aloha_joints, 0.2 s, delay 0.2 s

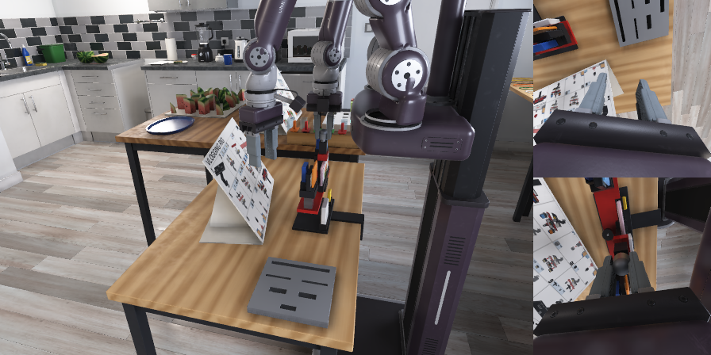R joints -49 6 32 124 2 17 -44, 229 6 282, -1 1 -100, -100 -1 1, 24. L joints 18 17 9 131 -1 23 -41, 334 278 310, 0 1 -100, 41 91 1, 46. Torso joints 807. Base. Camera 119 974 607, 26 -86 -43, -96 -27 -3
[0.308, 0.297, 0.162, 2.279, -0.012, 0.399, -0.716, 0.49, -0.850, 0.097, 0.562, 2.172, 0.036, 0.305, -0.765, 0.25, 0.807, 0.000, 0.000, 0.000]

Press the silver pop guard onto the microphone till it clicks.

[0.308, 0.298, 0.162, 2.279, -0.012, 0.400, -0.716, 0.49, -0.849, 0.122, 0.583, 2.161, 0.042, 0.269, -0.772, 0.02, 0.807, 0.000, 0.000, 0.000]
